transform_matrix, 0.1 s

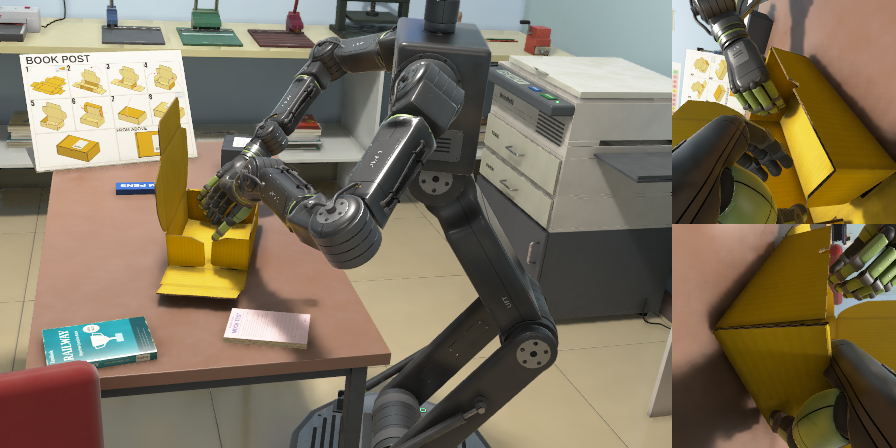R 472 -90 24, 66 11 -75, -5 99 10, 4, tips 15 39 122, 19 57 124, 4 59 124, -13 60 122, -28 62 109. L 416 119 81, 55 -2 -83, -6 100 -6, 36, tips 15 -21 124, 21 -72 126, 4 -73 126, -12 -73 122, -28 -75 109. Base. Camera 138 1577 762, 3 -91 -40, -100 -6 8
right matrix: -0.752 -0.053 0.657 0.472 0.023 0.994 0.106 -0.090 -0.658 0.095 -0.747 0.024; gripper: 0.004; thumb: 0.015 0.039 0.122; index: 0.019 0.057 0.124; middle: 0.004 0.059 0.124; ring: -0.013 0.060 0.122; little: -0.028 0.062 0.109
left matrix: -0.832 -0.057 0.552 0.416 -0.082 0.996 -0.022 0.119 -0.548 -0.063 -0.834 0.081; gripper: 0.036; thumb: 0.015 -0.021 0.124; index: 0.021 -0.072 0.126; middle: 0.004 -0.073 0.126; ring: -0.012 -0.073 0.122; little: -0.028 -0.075 0.109
base: 0.000 0.000 0.000

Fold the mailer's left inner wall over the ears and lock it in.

right matrix: -0.720 -0.057 0.691 0.471 0.021 0.994 0.104 -0.090 -0.693 0.089 -0.715 0.012; gripper: 0.000; thumb: 0.019 0.068 0.107; index: 0.020 0.042 0.118; middle: 0.005 0.051 0.121; ring: -0.012 0.055 0.120; little: -0.027 0.060 0.109
left matrix: -0.874 -0.089 0.478 0.420 -0.119 0.992 -0.033 0.133 -0.471 -0.086 -0.878 0.108; gripper: 0.037; thumb: 0.015 -0.022 0.124; index: 0.021 -0.073 0.126; middle: 0.004 -0.072 0.126
